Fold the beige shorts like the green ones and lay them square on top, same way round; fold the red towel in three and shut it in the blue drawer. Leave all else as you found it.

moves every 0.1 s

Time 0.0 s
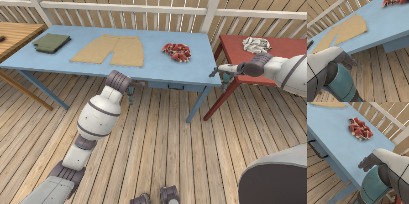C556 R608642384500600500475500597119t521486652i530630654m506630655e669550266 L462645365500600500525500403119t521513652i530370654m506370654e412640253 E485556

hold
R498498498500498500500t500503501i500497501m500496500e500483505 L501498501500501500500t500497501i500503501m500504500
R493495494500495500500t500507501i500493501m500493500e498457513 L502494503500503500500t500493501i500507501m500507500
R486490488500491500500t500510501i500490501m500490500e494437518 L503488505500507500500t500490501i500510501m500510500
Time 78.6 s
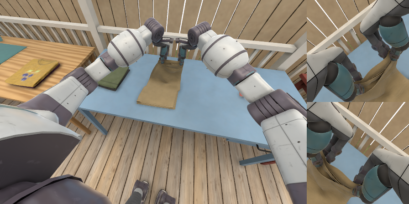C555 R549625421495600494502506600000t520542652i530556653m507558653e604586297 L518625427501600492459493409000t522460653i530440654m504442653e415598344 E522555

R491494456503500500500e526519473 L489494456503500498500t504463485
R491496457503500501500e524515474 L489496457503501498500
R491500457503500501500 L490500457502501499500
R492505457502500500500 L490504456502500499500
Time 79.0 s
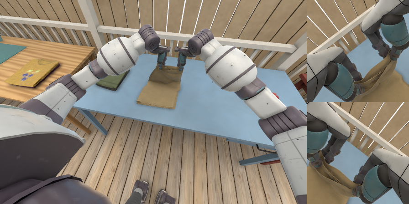C555 R545624403495600500502500600000t520542652i530556653m507558653e614594286 L514624409504600497458499409000t522460653i530439654m504442653e402601337 E522555

R492510456502500500500 L490509456502500499500
R492513458502500500500m500491495 L490514457501500499500t504463485
R492516459502500500500e514515474 L491515459501500499500
R492519462501500500500 L491518461502500499500
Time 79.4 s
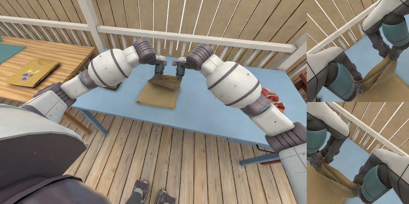C555 R541629386495600504502496600000t520542652i530556653m507558653e620601275 L510629392506600501459503409000t522459653i530439654m504442653e391605328 E522555

R492522464501500500500 L492521463
R493526466502500500500t505531487 L492526465501500499500
R494529467502500500500t504524491i499486493m499493496 L493529467502500499500e479506478
R494533469502499500500t504518495i499490496m499496498 L493533468502500499500
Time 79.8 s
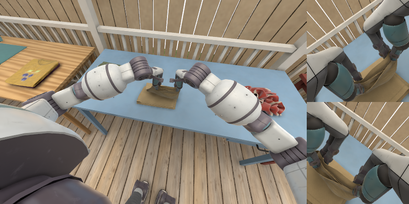C555 R538639372495600507502493600000t520542652i529557653m507558653e623609264 L507639377508600504459507409000t522459653i530439654m504442653e383608319 E522555

R494534471502499500500t503513496i500493497m499497499 L493534470502500499500
R494536474502500500500e503518473 L494535473502501499500
R495537476503500500500e502516474 L495536475502501499500
R495535479 L495535479502500499500
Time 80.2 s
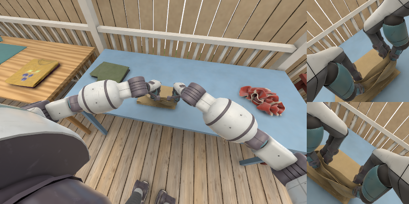C555 R536653361495599511501489599000t520541652i531557653m506557653e624616252 L504653366509599507458510410000t522459653i530439654m504442653e377612309 E522555

R496532482502500500500 L496533482502500499500
R498528487 L497528487502500499500
R498525490502500500500 L498525490
R499519494 L499519493501500500500
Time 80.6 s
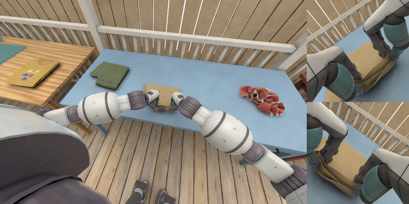C555 R534664355495599513501487599000t520541652i531557653m506557653e623622244 L503664360510599509459513410000t522459653i530439654m504442653e374616302 E522555

R499515495501500500500 L499514495501500500500
R500509497 L499508497
Re501499499
L500501499
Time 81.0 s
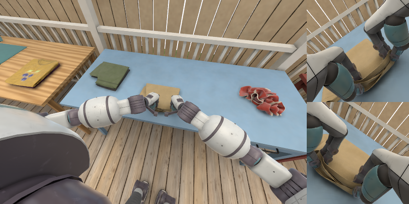C555 R534669353495599514501486599000t520541652i531556653m506557653e623623242 L503669359510599510459514410000t522459653i530439654m504442653e374617300 E522555

hold
hold
hold
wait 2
R500500498t503513496i499495498m501499499 L499500499t503465486i498522489m503508495
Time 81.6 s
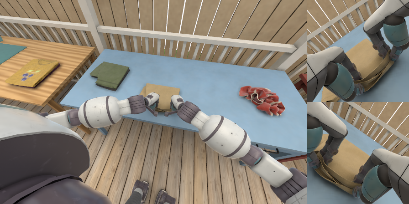C555 R534669353495599514501486599000t520541652i531556653m506557653e623623242 L503669359510599510459513410000t522459653i530439654m504442653e374617299 E522555

R499500497499500500500t502505498i499506501m500509501 L499500497t501480493i499506496m502497498
R499500495498500500500t502495500i500519503m500522502 L498500495499500501500t500500499i500486500m500482501
R499500495t502489501i500527502m500526502 L498500495t499511501i500478501m501480501e499497503
R500501495498500499500t501487502i500525501m500519501 L498500496498500501500t499514501i500479501m501482500
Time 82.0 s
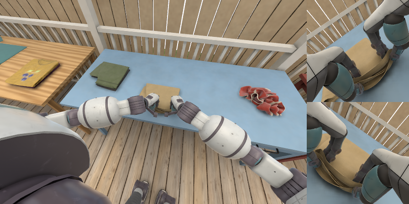C555 R534669352495599513501487599015t521538652i530571656m506576655e623623242 L502669357509599509458512410011t522459652i530428654m505427654e373616299 E522555

R500501495t500492501i500517499m500510500 L498501496498500501500t499513501i500484500m501486500
R500500496498500500500i500506499 L498500496t500505500i500494499m500492500
R499501495498500500500i500501499 L498500495499500501500t500501500i500499499m500496501
R499500495 L498500495499500501500t500499500
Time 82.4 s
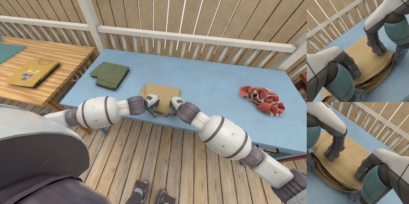C555 R533669349496599510501490600036t521530653i530586655m506586655e623623242 L501669355508599507458510410037t521471653i530413654m506414654e373616300 E522555

R499500495499500499500 L498500495498500501500m500501500
R500500495498500499500t500501500 L498501495498500501500m500501500
R500500496 L499500496498500502500
R500499496498500500500 L499499496
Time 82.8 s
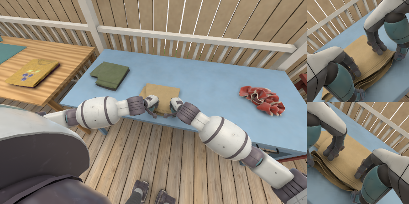C555 R533669347497600508501492600035t522530653i530586654m506586655e623623242 L500669353506600505458507409035t521470653i530414654m506414654e373615300 E522555

R500498496497500500500 L499498496499500501500
R500497495497499499500 L498498495498500502500
R499497494497499499500 L497498495497501502500
R499499492496499499500 L497498494497501502500
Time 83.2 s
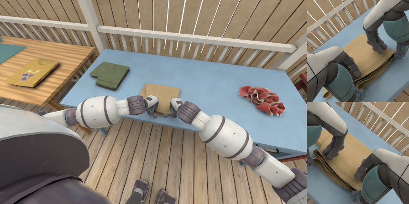C555 R533668345497600504500496600035t522530653i530586654m506586655e624622242 L499668351504600502458504409035t521470653i530414654m506414655e372615300 E522555

R500500492496499499500e503495504 L497499493497501503500
R500501491496499499500 L497500491497501503500
R499502490496500499500 L497502491497501503500
R499505491496500498500 L497504492497500503500
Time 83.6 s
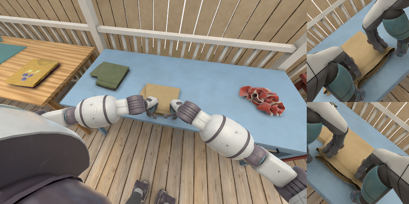C555 R533669341499600499500501600035t522530653i530586654m506586655e624621243 L498669347500600498456499410035t521470653i530414654m506414655e372614301 E522555

R498506493 L498506493
R499507497498500499500 L499507495498500501500
R499507498 L500507497
R500505499499500500500 L501504499499500501500
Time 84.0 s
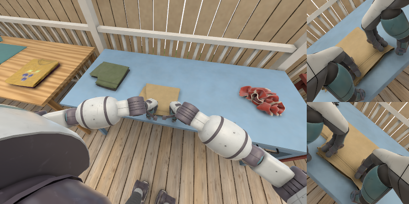C555 R533671339500600496500504600035t522530653i530586654m506586655e624622243 L497671345498600496457495410035t521470653i530414654m506414655e373615301 E522555

hold
L500500500
Ri500499500
Li500501501
hold
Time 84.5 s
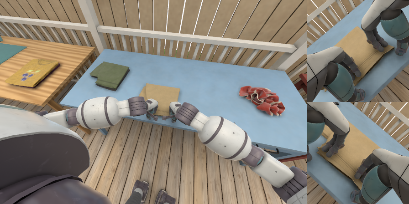C555 R533672339500600495500505600034t522530653i530586654m506585655e624622243 L497671345498600495457495410035t521470653i530414655m506414655e373615301 E522555

R500499500t500498500i499501501m500502500 L500499500t500502500i500499500m500498500
R500493500t500495500i499506501m500507500 L500493500t500505500i500494500m500493500
R500486501t500491500i499510500m500511499 L500486501t500509500i500490499m500489499
R501478502t500491500i500511500m500510500 L499478502t500508500i500490500m500490500
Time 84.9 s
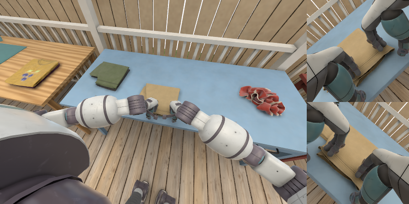C555 R533668339500600495500505600048t521524653i529593655m506594654e624621244 L497667345498600496457495410049t521476653i530407655m506406654e373615301 E522555

R504474504499501500500t500494500i501506499m500505500e505489511 L499475506499499500500i500495500m500495500e499490511
R514471515498502500500i501501500e508484515 L496473519
R522472527498502500500m500499500e509481517 L494473535498498501500m500501500
R525478537497502500500e505482519 L492480546497498501500
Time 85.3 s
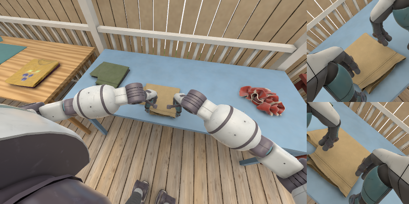C555 R539657346500600493502507600055t521520653i530596655m506596654e627616249 L495657355497600494459493409055t521479653i530404655m506404654e373610308 E522555

R522485541497502500500e500485522 L493486550497498501500
R512492543498502501500e492491526 L492493550498498501500
R502497543498502501500e485495530 L492497547499498501500
R495498545498502500500e479496534 L492499547499498501500
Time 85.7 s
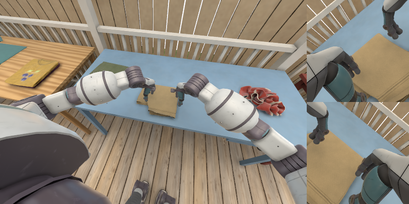C555 R543654363499599489505511599055t521520653i530596655m506596654e624611259 L492654374496599490461489408055t521480653i530404655m506404654e376606314 E522555

R492498547499502499500e475495536 L492498548499498500500
R491499548499502500500e474494535 L494499548498498500500
R494500548499502500500e475493533 L496500547499498501500
R500501546499502500500e478491529 L502501546499498501500
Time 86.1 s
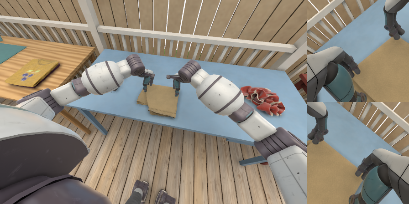C555 R541654383499599486507514599055t521520653i530596655m506596654e614609274 L490654394495599487464486408055t521480653i530404655m506404654e382605320 E522555

R505504543 L506504544
R507508539 L509507540
R507511533 L508511533
R505511525 L506511524
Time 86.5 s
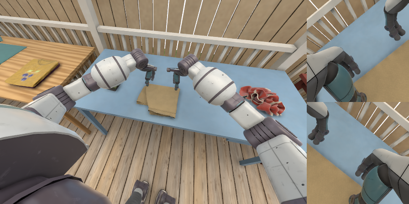C555 R543657398499599485508515599055t521520653i530596655m506596654e606606283 L493657409495599486465485408055t521480653i530404655m506404654e391607326 E522555

R505508518 L504508518
R503504509 L502504509
hold
hold
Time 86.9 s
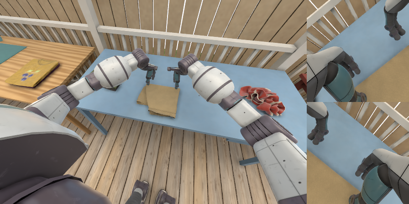C555 R544659402499599486508514599055t521520653i530596655m506596654e603605285 L494659413495599487465486408055t521480653i530404655m506404654e395608328 E522555

hold
R500504499 L500504500
R500508500 L500508500
R500513500 L500513500
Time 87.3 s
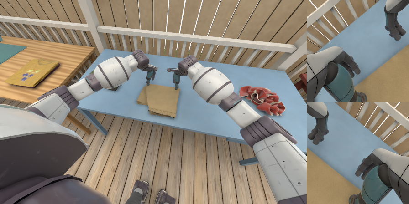C555 R544661402499599486508514599055t521520653i530596655m506596654e603606285 L494661413495599487465486407055t521480653i530404655m506404654e395608328 E522555

R499516500 L500515500
R499518499e498504498 L501517500
R499518498 L501517499
R500517499 L500516500
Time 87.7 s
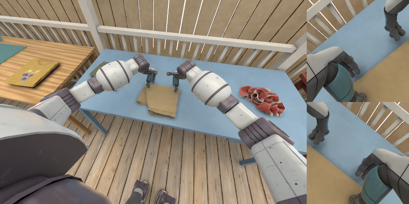C555 R544668402499599486508514599055t521520653i530596655m506596654e602608284 L494667413495599487465486408055t521480653i530404655m506404654e396611326 E522555

R500519499 L500517500
R500515499 L500514499
R500510500 L500510499
R500505500 L500505500
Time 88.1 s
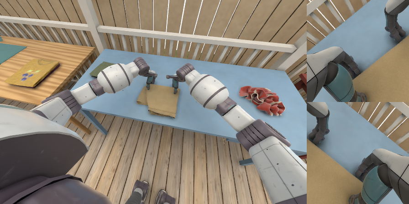C555 R544673402499599487508513599055t521520653i530595655m506596654e601610283 L494672413495599487465486407055t521480653i530404655m506404654e397612325 E522555

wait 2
Ri500501500
hold
Rt500502500i500498500m500498500 Lt500498500i500502500m500502500
R500503498498500500500t500505500i500495500m500495500 L500502499t500495500i500505500m500505500
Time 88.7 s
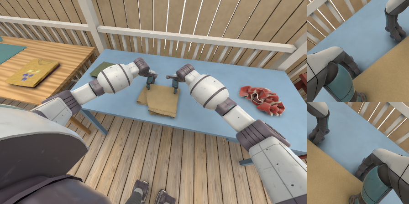C555 R544673402499599487508513599054t521520653i530595655m506595654e601611283 L494672413495599488465487407055t521479653i530405655m506404654e397613325 E522555

R500503497t500505500 L499502498498500501500
R500503497497500500500t500505500i500494500m500495500 L499502497497500501500t500495500i500505500m500505500
R500502497t500504500i500494500m500495500 L499502497497500501500t500496500i500505500m500505500
R500502497497500500500t500504500m500495500 L499502497t500496500i500505500m500505500
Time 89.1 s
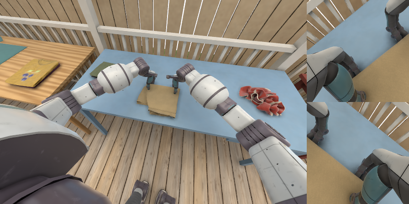C555 R544673401498599485508515599044t521525653i530590655m506589654e601611283 L494672412495599485465485408044t521474653i530409655m506411654e397612325 E522555

R500502496497500500500t500505500i500494500m500495500 L499502497498500501500t500496500i500505500m500505500
R500502496497500500500t500505500i500495500m500495500 L499502497497500502500t500495500i500506500m500505500
R500502496497500500500t500505500i500494500m500495500 L499502498t500495500i500506500m500505500
R500502497t500505500i500494500m500495500 L499502497497500501500t500495500i500506500m500505500
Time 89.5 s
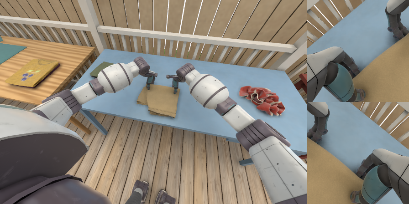C555 R544673399498598482508518598032t521530653i530584655m506583654e601610284 L494672411494598483465482408033t521470654i530416655m506417654e397612326 E522555

R500502497497500500500t500505500i500494500m500495500 L499502497t500495500i500506500m500505500
R500502496t500505500i500494500m500495500 L498501497497500501500t500495500i500506500m500505500
R500502496497500500500t500505500i500494500m500495500 L498501497t500495500i500506500m500505500
Rt500506500i500494500m500495500 L499501497498500501500t500494500i500507500m500505500
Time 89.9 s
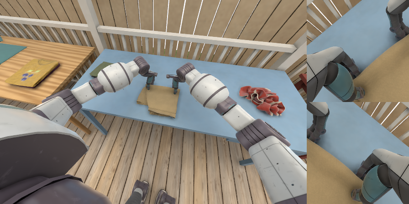C555 R544673398498598479508521597021t521535654i530577655m506577655e601610284 L493672410493598480465479409023t521465654i530421655m506422654e397612326 E522555

R500501497498500500500t500506500i500493500m500495500 L499501497498500501500t500494499i500507499m500505500
R500501496498500500500t500507500i500493500m500495500 L499501497498500501500t500493499i500508499m500505500
R501502496497500500500t500508499i500492499m500494500 L499501497498500501500t500493499i500508499m500505500
R501502497t500504499i500490499m500494500 L499501497498500501500t500498500i500502500m500506500
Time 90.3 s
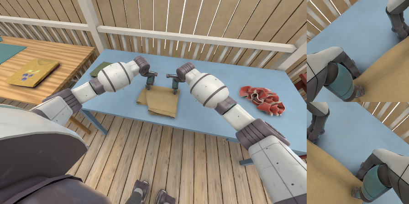C555 R543673397497597477508524597014t521539654i530573656m506573655e600610284 L493672409492597478466476409015t521462654i530426655m506427655e397612326 E522555

R501502497498500500500i500496499m500493499 L499502498498500501500i500501499m500506499
Rm500492499 Lt500499499m500506499
Rm500492499 Lm500506499
Rm500492499 L499501500m500505500
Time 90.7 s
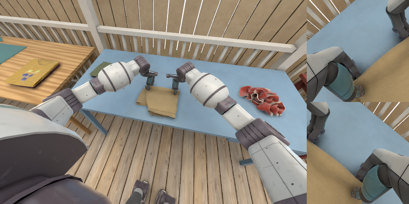C555 R543673396497597475508525596012t521537654i530571656m505568656e600610284 L493672408491597476466474410014t521464654i530426655m506433655e398612327 E522555

R501501499t501518495i499487496m501494496 Lm500505500
Rt503532490i499478492m501490494 Lm500506500
Rt504541483i498472488m501487492 Lt500490498i500505499m500503498
Rm501488493 Lt502476493i499513495m500506496
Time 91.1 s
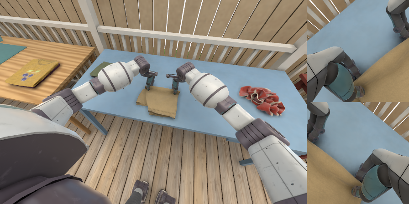C555 R543673396497597475508525596004t522541654i531567655m506565655e600610284 L492672408491597476466474410011t522464654i530427654m506437655e398611327 E522555

Lt503464487i499521492m501509494
Lt504464485i499520491m501511494
Rt504537484i497475488m501487493 Lt504466486
Li499519492m501512494
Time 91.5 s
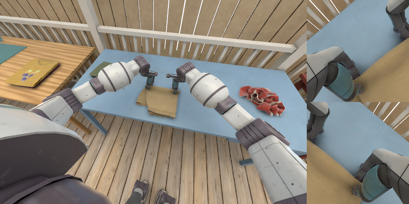C555 R543673396497597475508525596003t522542653i531567655m507566655e600610284 L493672408491597476466474410003t521458652i529432653m505436654e398611327 E522555

Lt504466486
Rt504537484 Lm501513494
Lt505465485i502520491
Lm502514493
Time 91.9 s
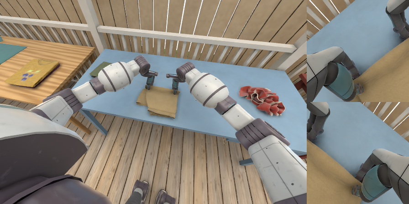C555 R543673396497597475508525596003t522542653i530567655m507566655e600610284 L493672408491597476466474410002t522457652i531433653m504437654e398611327 E522555

hold
Lt502465485
hold
R501499500 L500499499i494519492m497514493
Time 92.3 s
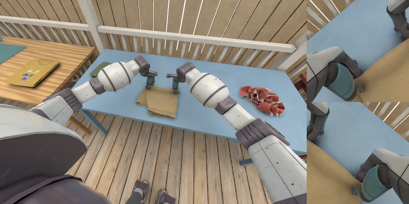C555 R543673396497597475508525596003t522542653i530567655m507566655e601610284 L492672408491597476466474410002t525457653i535434653m510437655e398611327 E522555

R501494499 L500495498
R500488497 L499488496t501465485e493494501
R500481495501500499500 L498482495501500500500t502464485i494520490m502513493e490491501
R499475492 L497476492502500499500i494521490
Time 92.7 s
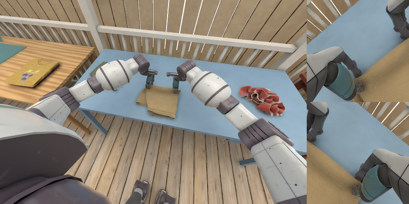C555 R543667394498597476508524597003t522542653i530566655m507566654e602609283 L492667406491597477466475409000t523455652i529432654m503440654e395609327 E522555

R498470488502500500500e514491496 L496472487
R498469483502500500500e517492494 L494469482501500499500t503465485i499524490
R497467479502500500500 L494467479501500500500i493521491
R495468476501500500500 L495468477501500500500
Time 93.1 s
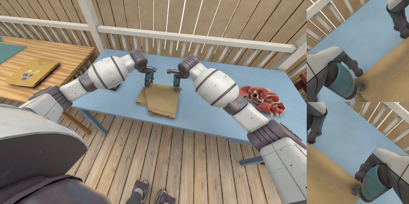C555 R542654387498598479508521597003t522542653i530566655m507566654e609606281 L490654399492598480466478409000t526455653i538433654m504441654e389606326 E522555

R495468474501500500500 L494468475501500499500t500464484i492522489
R495468474501500500500 L493468474501500499500t500464484i490520490
R494469473501500500500 L493469474501501499500
R494468474501500500500e513492495 L493468475501501500500i490521490
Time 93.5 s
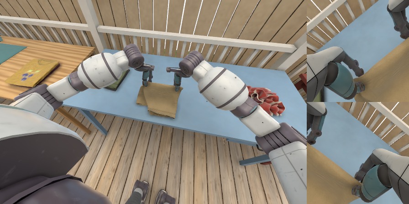C555 R539641376498598482509518598003t522542653i530566655m507566654e614605277 L488641388494598482465481408000t526455653i539434654m504441654e381601323 E522555

R495468474501500500500 L494468475501500500500
R495468474501499500500 L494467475501500500500
R495468474 L494468475501500499500i488519491
R495467475501500500500 L493468475501500499500
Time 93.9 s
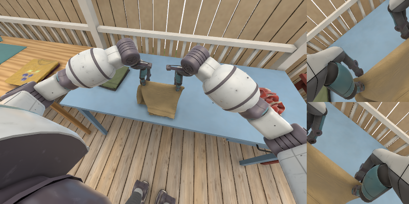C555 R537628366498599484508516598003t522542653i530567655m507566654e619602275 L486628378495599485465484407000t525454653i532431655m504441654e375596322 E522555

R495467475 L493468475i491522490e487483499
R496467475501500500500 L493468477501500500500i501527488
R496466477501500500500 L494466479
R496466479501500499500 L495465480501500500500i492524489
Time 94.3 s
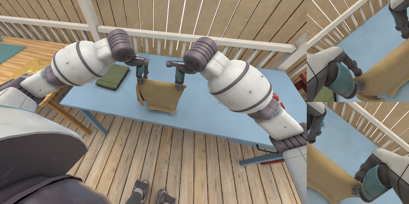C555 R535615357498599487508513599003t522542653i530567655m507566654e621599275 L483615369495599487466486407000t526453653i534430655m504441653e370590321 E522555

R496466481501500499500e504486507 L496466481501500500500
R497468483501500500500e504486507 L496469484502500499500
R497472486501500500500e505484507 L497472487
R497478490e507480507 L497478490
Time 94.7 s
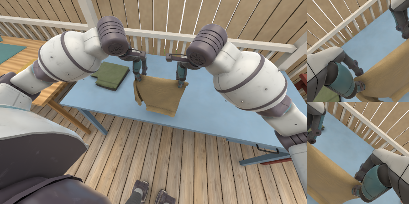C555 R533603350499599490509510599003t522542653i530566655m507566654e623594277 L482603362496599490466489407000t528454653i538432655m504441653e368585322 E522555

R498482493501500500500e509478506 L498482494500501500500
R499489496e507483504 L499489496
R500495498
L500498500500500500500
